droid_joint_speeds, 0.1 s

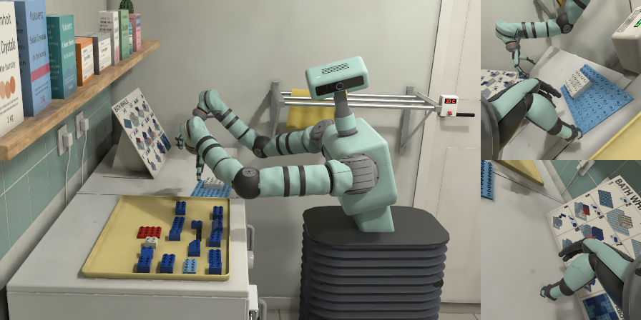R joints 65 48 17 72 99 -129 16, 640 -414 926, -1 0 -100, 86 51 -1, 64, tips 13 1 104, 18 78 105, 3 78 105. L joints 97 29 -47 71 124 -95 -6, 579 -56 930, 1 -1 -100, 6 100 -1, 47, tips 13 2 104, 13 -80 106, 5 -37 63. Torso joints 126. Base. Camera 497 1695 1527, -3 -95 -30, -100 2 4

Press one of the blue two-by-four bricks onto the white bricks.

[0.00, 0.00, 0.00, -0.01, -0.01, 0.00, 0.00, 0.20, 0.000, 0.000, 0.000, 0.000, 0.000, 0.000, 0.000, 0.000, 0.000, -0.22, 0.49, 0.16, 0.01, 0.27, -0.23, -0.20, 0.41, 0.000, 0.000, 0.000, 0.000, 0.000, 0.000, 0.000, 0.000, 0.000, 0.000, 0.000, 0.000, 0.00]
